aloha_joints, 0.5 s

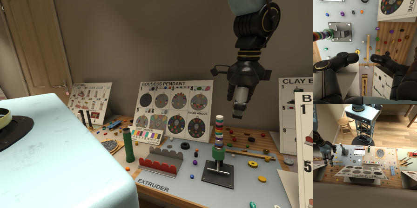R joints -11 34 -12 114 24 34 -43, 658 48 956, 1 12 -99, 92 39 6, 27, tips 0 -27 158, 30 124 157, 0 24 160, -30 125 157. Torso joints 565. Camera 153 -163 1141, 59 77 -26, 78 -62 -8
[-0.186, 0.596, -0.201, 1.989, 0.427, 0.599, -0.742, 0.18, 0.000, -0.027, 0.158, 0.030, 0.124, 0.157, 0.000, 0.024, 0.160, -0.030, 0.125, 0.157, 0.565]

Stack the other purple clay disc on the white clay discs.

[-0.136, 0.841, -0.090, 1.749, 0.555, 0.598, -0.772, 0.18, 0.000, -0.027, 0.158, 0.030, 0.125, 0.157, 0.000, 0.024, 0.160, -0.030, 0.124, 0.157, 0.565]
